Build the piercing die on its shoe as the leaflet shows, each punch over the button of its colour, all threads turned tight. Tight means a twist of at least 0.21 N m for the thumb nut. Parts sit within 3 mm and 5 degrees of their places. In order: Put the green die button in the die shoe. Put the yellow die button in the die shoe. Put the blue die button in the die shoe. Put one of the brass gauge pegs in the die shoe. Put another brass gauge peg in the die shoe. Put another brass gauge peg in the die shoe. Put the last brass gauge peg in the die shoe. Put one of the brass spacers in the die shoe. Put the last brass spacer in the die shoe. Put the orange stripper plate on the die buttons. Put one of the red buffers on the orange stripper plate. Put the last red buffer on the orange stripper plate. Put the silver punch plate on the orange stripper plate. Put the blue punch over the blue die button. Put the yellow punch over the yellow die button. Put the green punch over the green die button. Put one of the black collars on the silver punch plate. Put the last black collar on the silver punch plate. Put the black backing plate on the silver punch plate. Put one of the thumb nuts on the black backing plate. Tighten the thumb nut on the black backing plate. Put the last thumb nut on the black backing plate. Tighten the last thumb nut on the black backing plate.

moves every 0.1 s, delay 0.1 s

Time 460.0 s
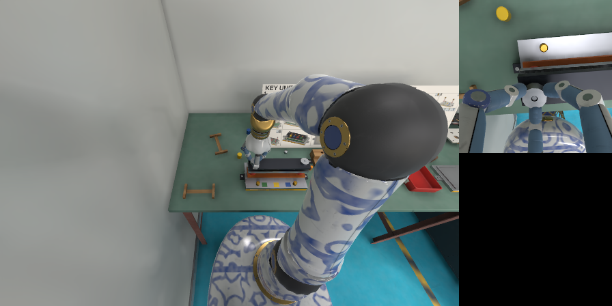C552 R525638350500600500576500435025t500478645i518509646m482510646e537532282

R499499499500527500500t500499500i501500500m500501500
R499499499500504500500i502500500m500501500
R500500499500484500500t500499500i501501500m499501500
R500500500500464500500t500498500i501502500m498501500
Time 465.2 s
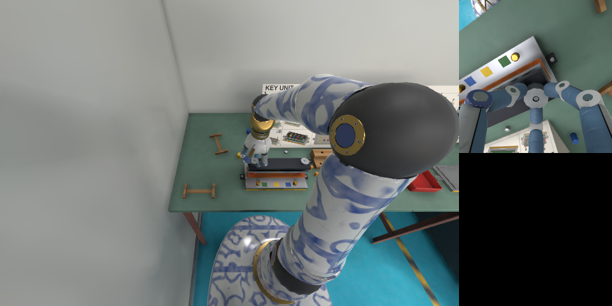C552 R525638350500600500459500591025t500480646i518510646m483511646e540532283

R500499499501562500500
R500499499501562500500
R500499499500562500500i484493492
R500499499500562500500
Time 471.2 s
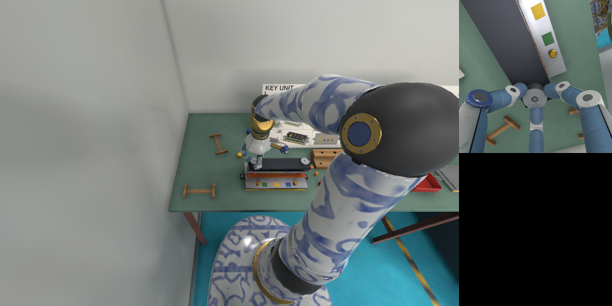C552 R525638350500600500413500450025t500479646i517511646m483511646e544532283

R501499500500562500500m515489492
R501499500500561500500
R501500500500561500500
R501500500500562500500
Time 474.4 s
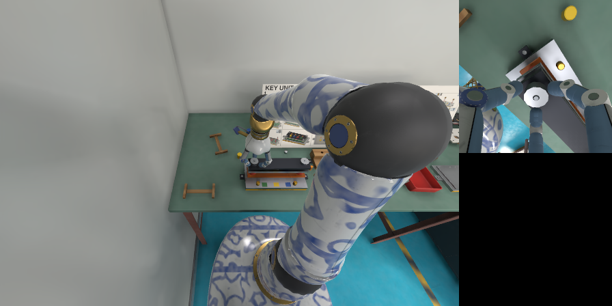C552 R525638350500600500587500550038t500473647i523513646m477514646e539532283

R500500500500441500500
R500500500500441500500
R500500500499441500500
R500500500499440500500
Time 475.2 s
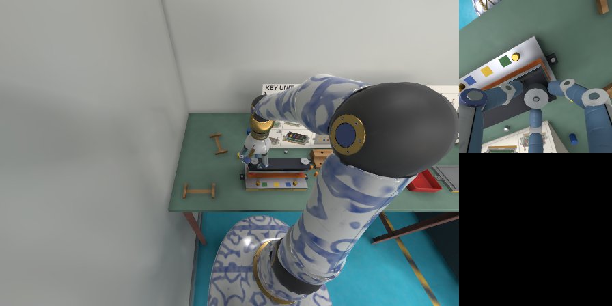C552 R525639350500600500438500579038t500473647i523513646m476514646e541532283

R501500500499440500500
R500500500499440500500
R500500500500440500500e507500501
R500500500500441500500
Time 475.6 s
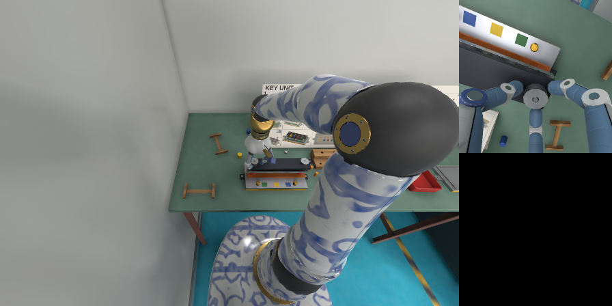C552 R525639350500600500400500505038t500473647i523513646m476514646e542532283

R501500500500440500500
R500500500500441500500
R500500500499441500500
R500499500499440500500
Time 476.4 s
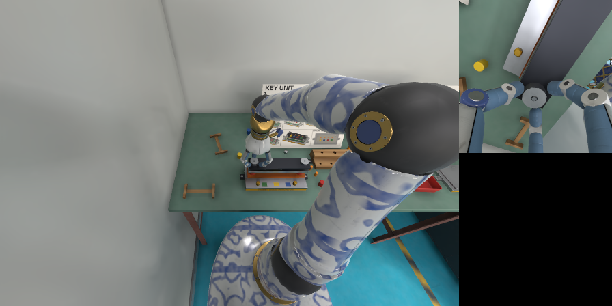C552 R525639350500600500503500400034t500476647i522512646m478513646e546533284

R500500500500488500500t500500499i496498500m504497500
Rt500504498i498499499m504498498
Rt500509496i491495496m510495495
Rt500513495i487492493m515493492
R500500500500508500500
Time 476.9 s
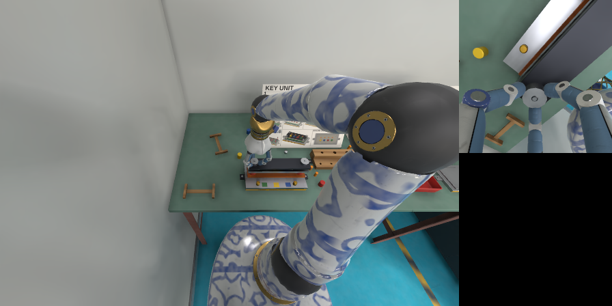C552 R525639350500600500520500402027t500477646i518510646m481510646e547533284

R501499500500521500500
R501499500500536500500t500509497i490495496m511494496
R501499499500550500500i489494495m511493495
R501499499500559500500t500511496i487493494m513492494
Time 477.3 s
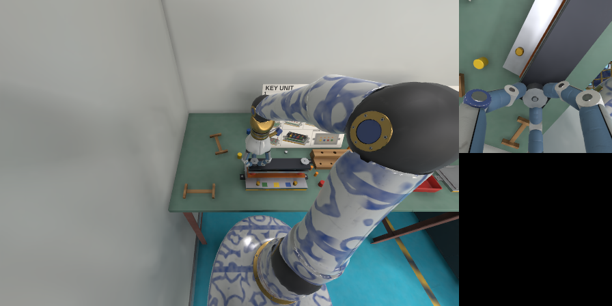C552 R525639350500600500493500400026t500478646i518510646m482511646e546533284

R501500499500561499500t500513495i486492493m515491492
R501500500500561499500t500513494i486492492m516491491
R501499500500561500500
R501499499501562500500
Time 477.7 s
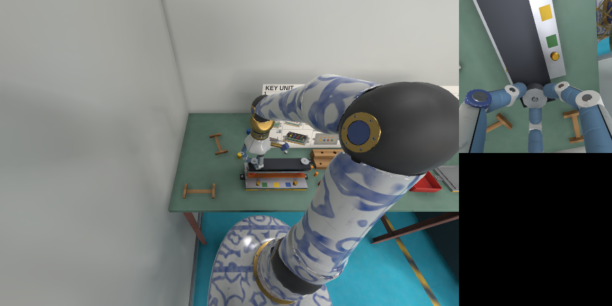C552 R525639350500600500420500440025t500478646i517510646m482510646e544532284

R501499499500562499500
R500499499500561499500
R501499499500562500500
R501499499501561500500
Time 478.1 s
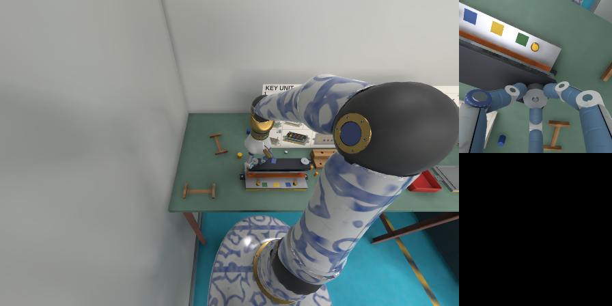C552 R525639350500600500403500524025t500479646i517510646m482511646e542532283

R501499499500562500500
R500499499500562500500
R500499499500561499500
R500499499500562499500
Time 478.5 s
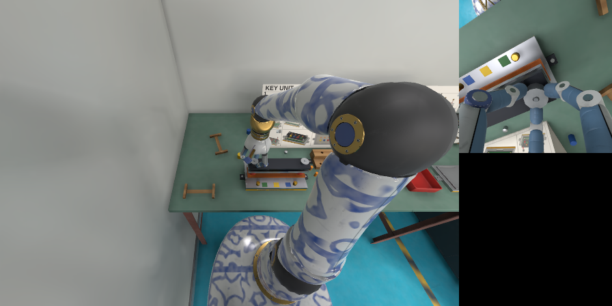C552 R525639350500600500456500590025t500479646i518510646m483511646e540532283

R501499499500561500500t500511496i484491492
R501499499501561500500
R501499499501562499500
R500499499500562499500
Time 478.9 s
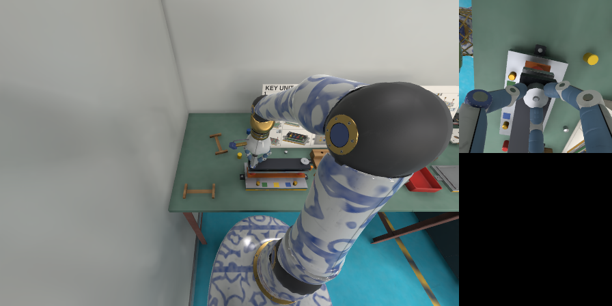C552 R525639350500600500541500591025t500479646i518510646m483511646e539532283

R500499499500562500500
R501499499500562500500
R501499499501561499500
R501500499500561499500t500512495i483493492
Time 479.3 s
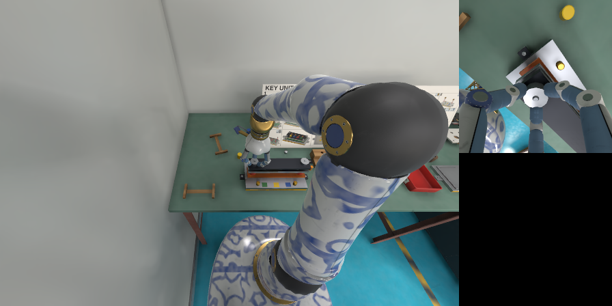C552 R525639350500600500597500526025t500479646i518510646m483511646e538532283

R500499499500561500500
R500499499500559500500
R501499499500555499500
R501499499500543499500t500506497i491496496m507495496
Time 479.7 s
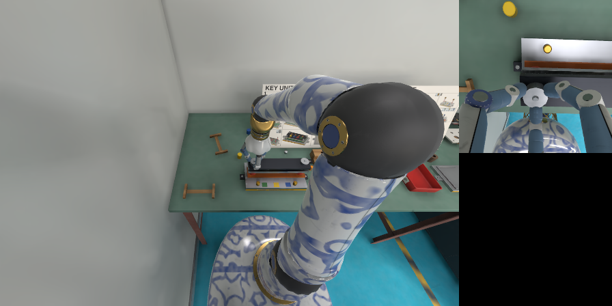C552 R525639350499600500583500444025t500479647i518510646m483510646e537532283

R501499499500527499500t500501500i501500500m500501500
R501499499500509500500t500499500i501501500m500501500
R500500500500492500500t500499500i502501500m499501500
R500500500500473500500t500499500i502502500m499501500
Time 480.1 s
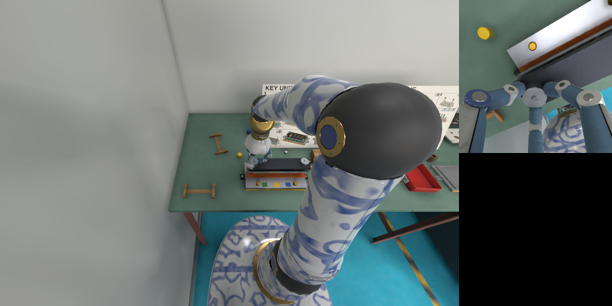C552 R525639350500600500552500415029t500476647i519510646m482511646e537532282

R500500500500456500500t500498500i502502500m498502500
R501500500499446500500t500497500i503502500m497502500e506500501
R500500500499443500500
R500500500500442501500i502501500m497501500
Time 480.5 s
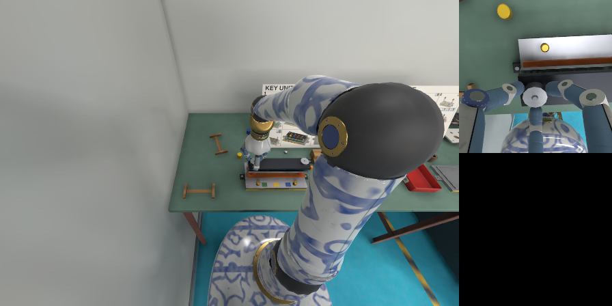C552 R525639350500600500589500455034t500474647i522512646m480513646e538532283

R499499500500441501500i501501500
R500499500500441500500
R501500500499442500500
R501500500499442500500
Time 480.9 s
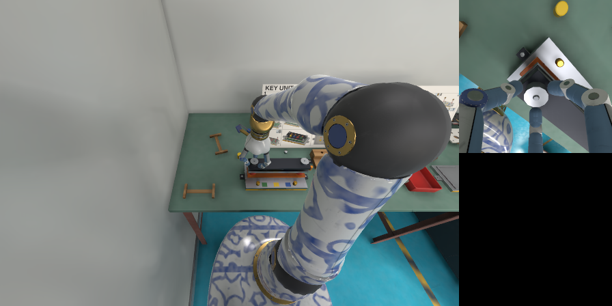C552 R525639350500600500593500536038t500473647i523513646m477514646e539532283

R500500500500442501500
R500500500500442501500
R500500500500443500500
R500500500499442500500
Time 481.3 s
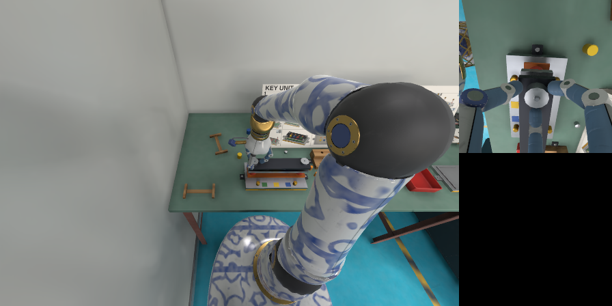C552 R525639350500600500536500593038t500473647i523513646m477514646e540532283

R500500500499442500500
R500499500500441500500
R500499500500442500500
R500500500499442500500
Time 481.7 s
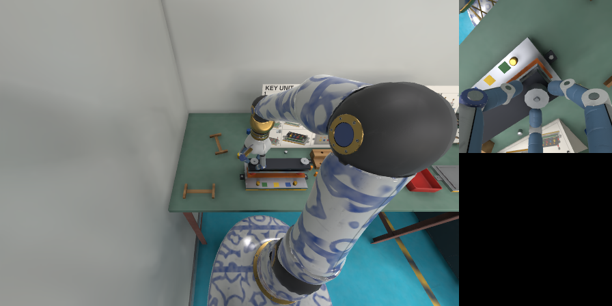C552 R525639350500600500455500589038t500473647i523513646m477514646e540532283

R500500500499442500500
R500500500500442501500
R500499500500441501500e507501501
R500500500500442500500
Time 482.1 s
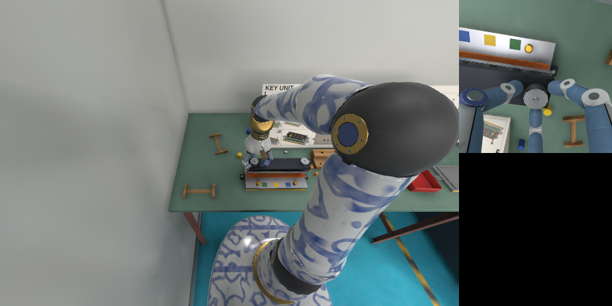C552 R525639350500600500404500527038t500473647i523513646m477514646e541532283

R501500500500443500500
R500500500500442500500
R500500500499442500500
R500500500499442500500
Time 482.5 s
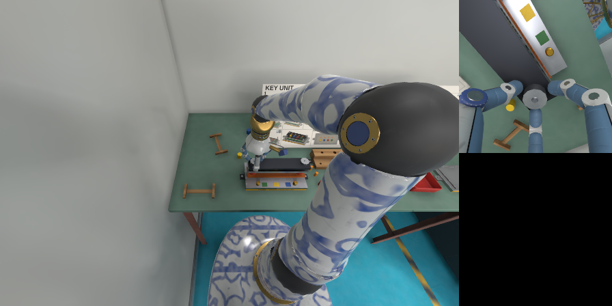C552 R525639350500600500416500446038t500473647i523513646m477514646e544532284

R500500500500442500500
R500499500500448500500t500506499i496498500m504498500
R500499500500459500500i492496500
R500500500500473500500t500506500i497498501
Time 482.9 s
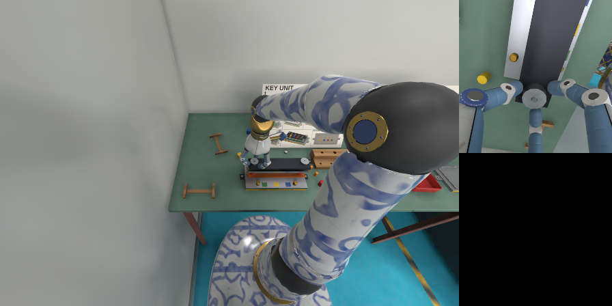C552 R525639350500600500480500402036t500474647i523513646m477513646e546533284

Rt500499500i496498500m504498500
Rt500499500i500499500m504498500
R500500500500500501500t500502499i499499499m500499499
Rt500508498i493496497m506496497
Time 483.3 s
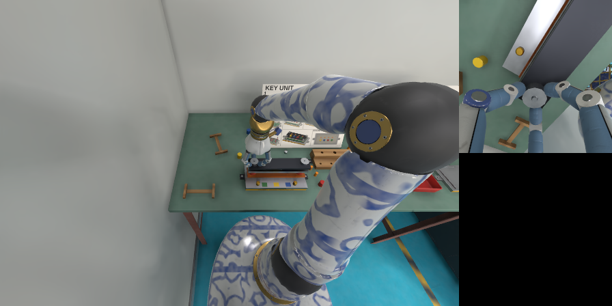C552 R525639350500600500504500400029t500476647i518510647m481511647e546533284

R501500500500500500500t500513495i486492493m512493493
R500500500500508500500t500518492i478488488m521488488
R500499500500521500500t500518491i479487487m522487487
R500499500500536500500m520488488
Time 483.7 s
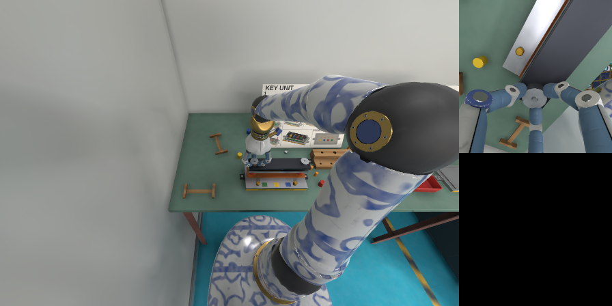C552 R525639350500600500500500400025t500479646i517510646m482511645e546533284

R500499500500550499500m520487488
R501499500500559500500t500520490i476486485m523486486
R501499500500561500500t500523488i474484482m525484483
R501499500500561500500t500525486i471483479m528482480
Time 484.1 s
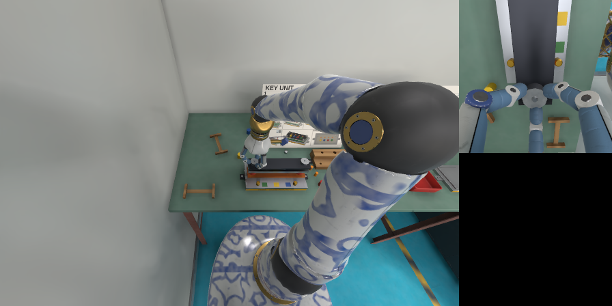C552 R525639350500600500439500420024t500479646i516510646m483511645e544532284

R500499500500561499500t500524487i472482479
R501499500501562499500
R501499500501562500500
R501498499500561500500
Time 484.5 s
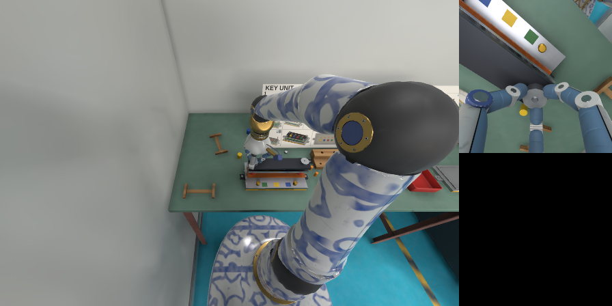C552 R525639350500600500400500496024t500480646i516511646m483511645e542532284

R501498499500562500500
R501499499500555499500
R501498499500542499500
R501498499500532500500
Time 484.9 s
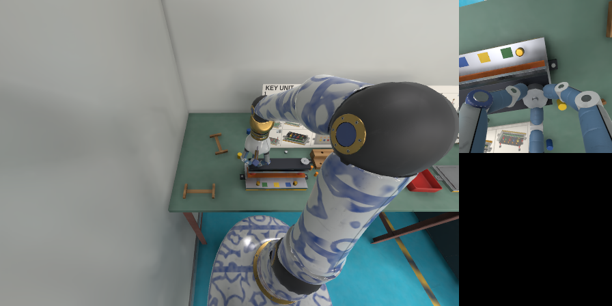C552 R525639350500600500431500572024t500480646i516510646m483512645e541532283

R501498499500530500500
R501498499500530500500m525480481
R501499499500529500500
R500498498501525500500i469485479m523478482
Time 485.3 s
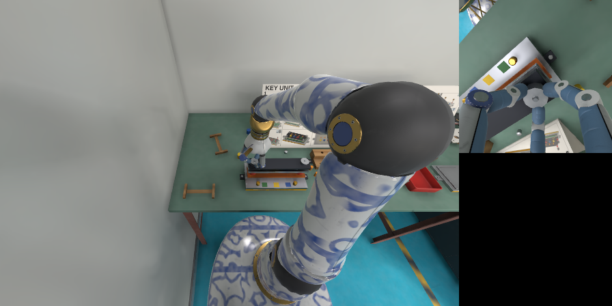C552 R525639350500600500469500595024t500480646i518508646m486514645e540532283

R500499499500492500500
Ri467487479m521476482
hold
Ri469484478m524479481
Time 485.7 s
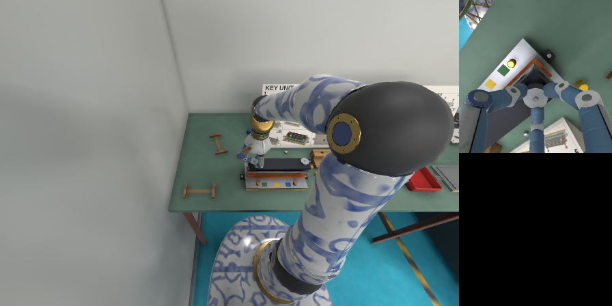C552 R525639350500600500473500596024t500480646i517510646m484512645e540532283

hold
R501499499500503500500
R501499499500510500500
R501499499500516500500
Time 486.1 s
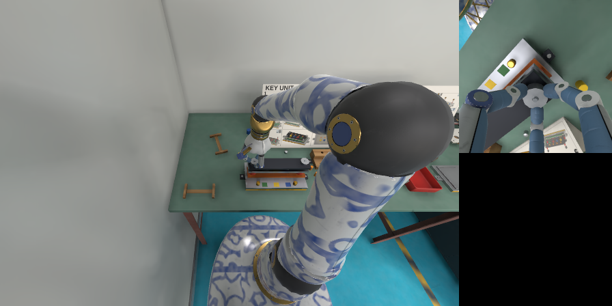C552 R525639350499600500476500597024t500480646i517510646m484512645e540532283

R501499499500518500500
R500499499500515500500i468486479m522477482
R500499499500509499500
Rm521475482
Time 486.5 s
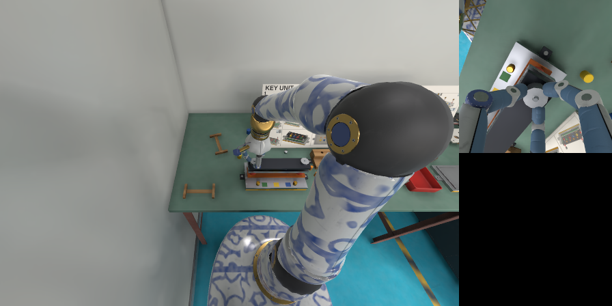C552 R525639350499600500497500600024t500480646i518509646m485514645e540532283

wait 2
Rt500515493i479491489m515487491
Rt500503499i496498499m503497499
Rt500499500i501500500m499500500
R500500500t500498500i500501500m498500500
Ri500501499
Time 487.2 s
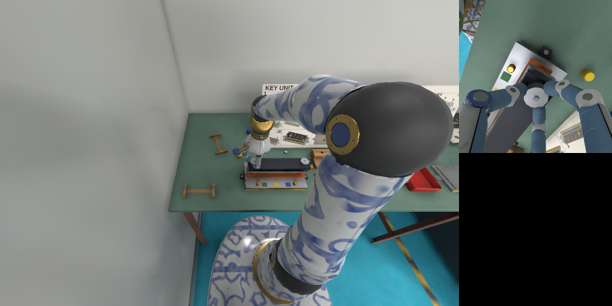C552 R525639350500600500498500600027t500479646i520509647m485515646e539532283

Rt500498500i501501500m498500500
Rt500492500i507505500m492502500
Rt500492500i507506500m489501500
Ri505504500m492500500
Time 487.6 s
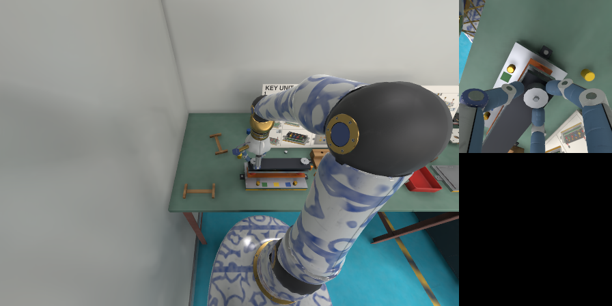C552 R525639350500600500499500600038t500473646i524512647m479516646e540532283

hold
R500497500m499500501
R500490500
R500481500t500495500i504503500m496502500
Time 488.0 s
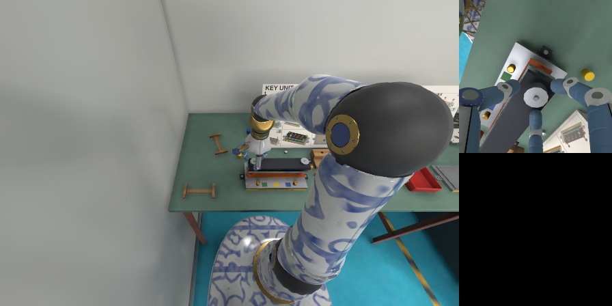C552 R525638350500600500499500600046t500469646i527515646m473516646e540532283

R500471499t500489500i509506500m491505500
R500464500t500485500i513508500m487507500
R500463500t500483500i515509500m485509500
R500467500m489506500
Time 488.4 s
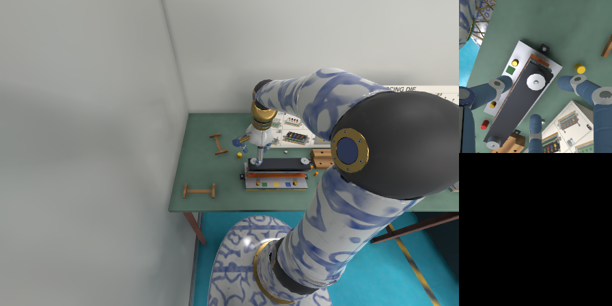C552 R525626350500600501499499600070t500456646i537521647m463522647e538531277

R500475500
R500484500
hold
R501498500
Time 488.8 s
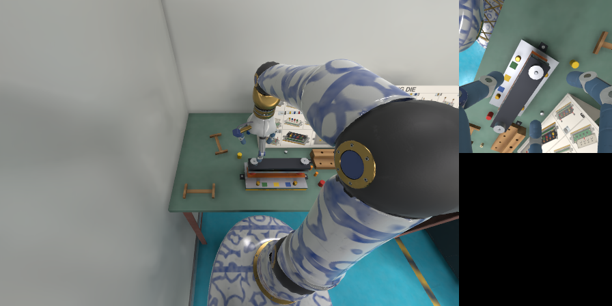C552 R525617350500600500499500600089t500447646i545526647m455526647e537530273

hold
hold
hold
hold
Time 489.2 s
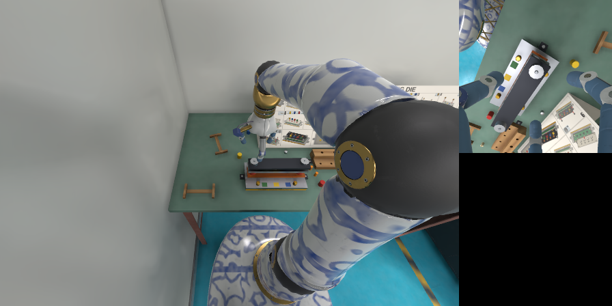C552 R525617350500600500499500600089t500447646i546526647m455526647e537530273

hold
hold
hold
hold
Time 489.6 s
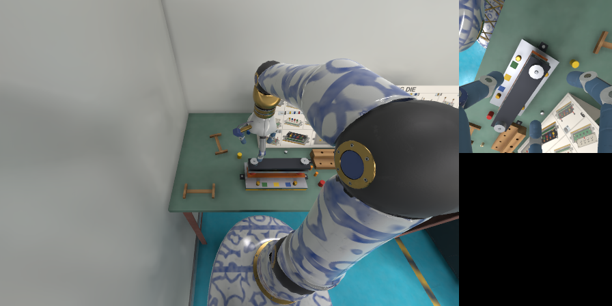C552 R525617350500600500499500600089t500447646i546526647m455526647e537530273

hold
hold
hold
hold
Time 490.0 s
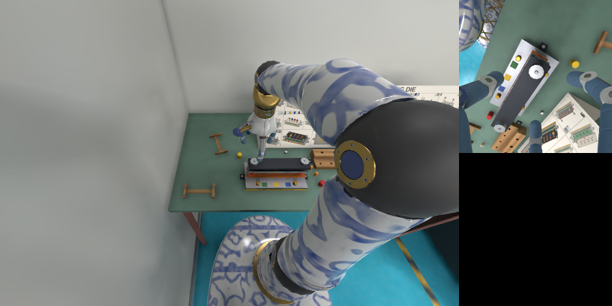C552 R525617350500600500499500600089t500447646i546526647m455526647e537530273

done
